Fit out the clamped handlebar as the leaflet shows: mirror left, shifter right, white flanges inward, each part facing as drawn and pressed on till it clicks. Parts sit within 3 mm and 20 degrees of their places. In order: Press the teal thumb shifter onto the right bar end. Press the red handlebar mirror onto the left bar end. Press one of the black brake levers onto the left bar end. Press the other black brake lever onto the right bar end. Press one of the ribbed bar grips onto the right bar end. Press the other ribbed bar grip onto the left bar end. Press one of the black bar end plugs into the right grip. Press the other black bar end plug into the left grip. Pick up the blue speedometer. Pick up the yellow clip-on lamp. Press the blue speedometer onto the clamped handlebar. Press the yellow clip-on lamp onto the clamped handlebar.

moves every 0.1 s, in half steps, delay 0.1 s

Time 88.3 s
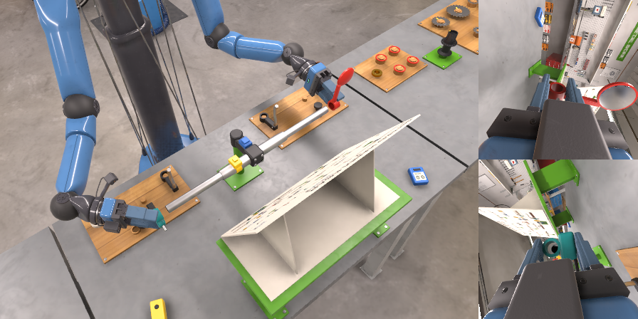C552 R436704359598518489484596521057e371684445 L565700454555521419513402483032e468696547

L500500500
R502500504499500498500 L496500497
R508500507 L489500492499498498500
R512500510 L484500491
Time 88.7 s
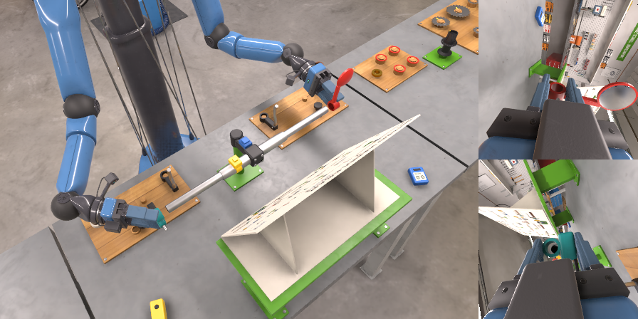C552 R437704360598518489485597521057e371684445 L565701453555521419513402483032e468696547

R512500510 L484500491
R512500510 L485500490
R509498509 L486500491
R506500508 L490498494
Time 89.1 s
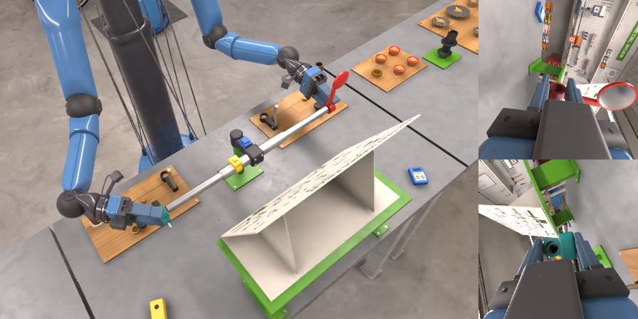C552 R440704361598518489485597521057e372685447 L561701451556521420512402483032e466697547

R503502505 L496494497
R503500501 L498494496
R504500498 L500500496
R502496499 L498504496
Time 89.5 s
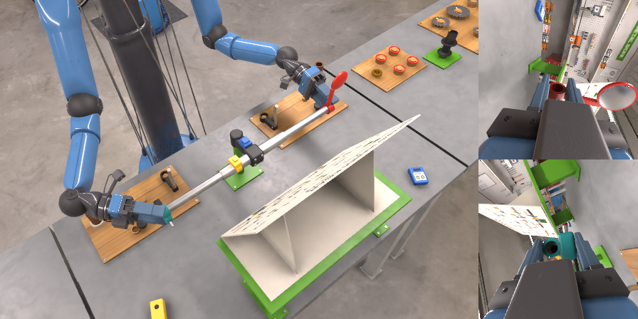C552 R441704362598517489485597521057e372686447 L561701450556521420512402483032e466697547

R500494500 L496504502
R499498503 L497502504
R497500504499500498500 L499498503
R500502504 L497496499
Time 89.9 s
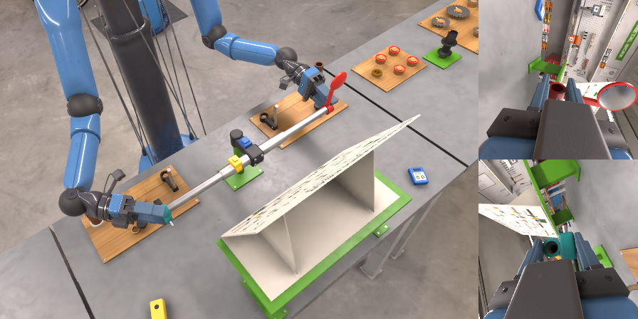C552 R441704362598518489485597521057e372686448 L560701450556520420512402484032e465697547

R505500504 L494498497
R507498505 L494500494
R504498503
hold
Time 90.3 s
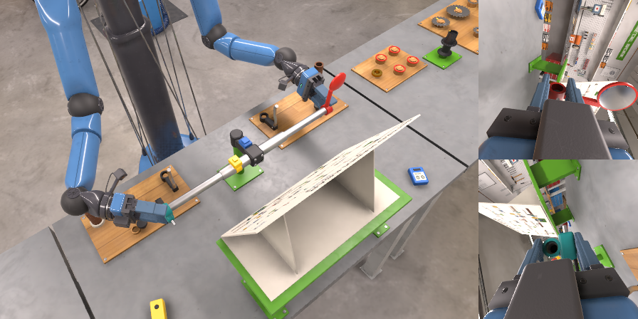C552 R442704363598517489485597521057e372686448 L559701449556520420512402484032e465697547

hold
hold
R512498510 L486498491
R527498522 L472498481
R546500535 L455500467
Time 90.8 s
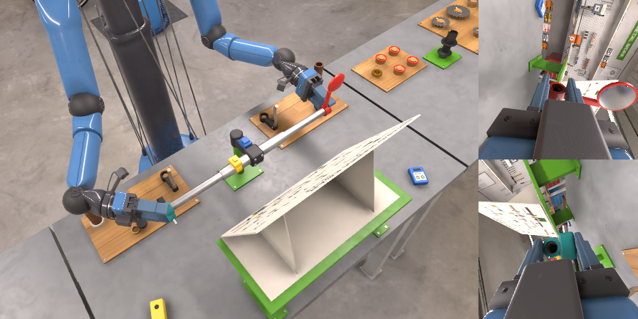C552 R443704364598517489485597520057e373687449 L557701448556521420512402483032e465697547

R557498544499500498500 L442500458
R564498548492500493500 L436498452496500497500
R564498548485500488500 L436498452493500495500
R563498546481500485500 L438500451493500495500
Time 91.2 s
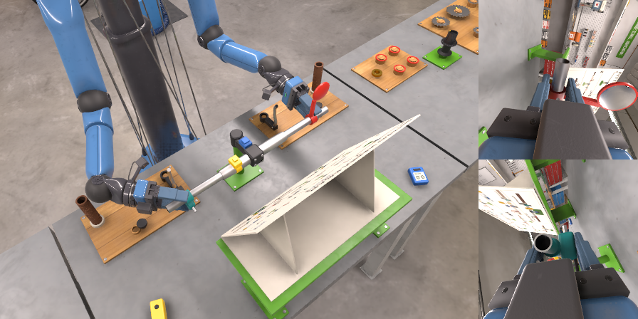C552 R456704374598514488488598516057e376690456 L545701439556518420511402485032e461697547

R562496544480500483500 L439500453493502495500
R559498543481500485500 L440498455493502495500
R554498537485500490500 L445498461493500495500
R540500529493500495500 L459498470
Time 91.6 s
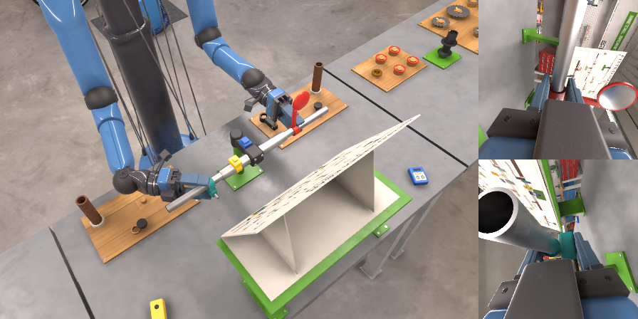C552 R470704383599501487499600502057e379692462 L531701429557512418507401491032e459698547

R525498521 L474500480
R520498517 L481500485
R519498515 L482500487500502500500
R519498515 L481498485
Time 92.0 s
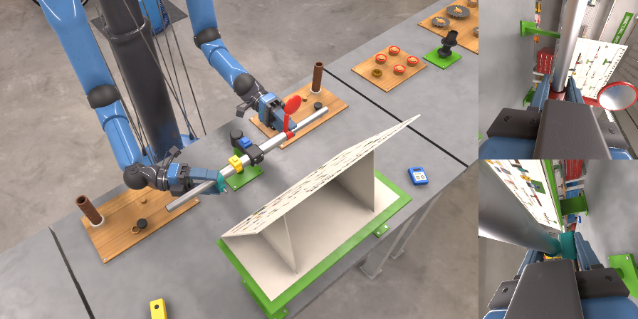C552 R474704386599499486501600500057e380693465 L527701426559510420506401492032e458697545

hold
hold
R511498508 L492500493
R502498504 L499500498
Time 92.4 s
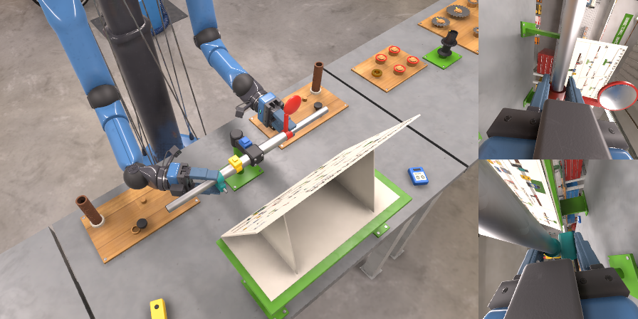C552 R474704386599499486501600500057e380693465 L527701426559511420506401491032e458697545

R497498499 L503500501
R495498496 L505500504
hold
L506500503
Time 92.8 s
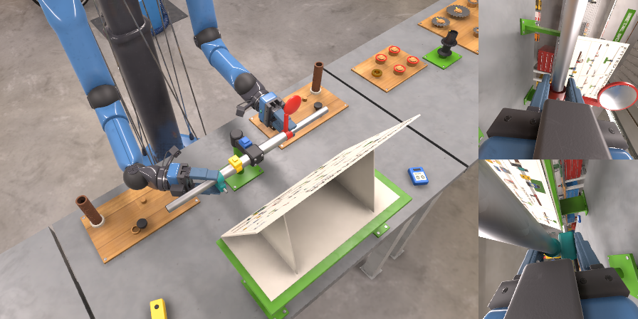C552 R474704386599499486501600500057e380693465 L527701426556511418506401491032e458697545

hold
hold
R494500497500498500515 L505500504498498501515
hold
hold
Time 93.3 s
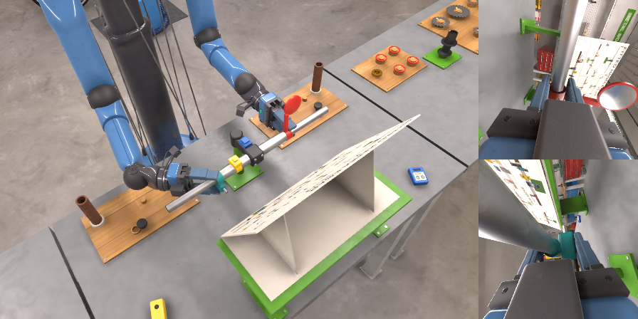C552 R474704386599499486501600500057e380693465 L527701426556511418506401491032e458697545

hold
L503498501
hold
R492498502 L498498505
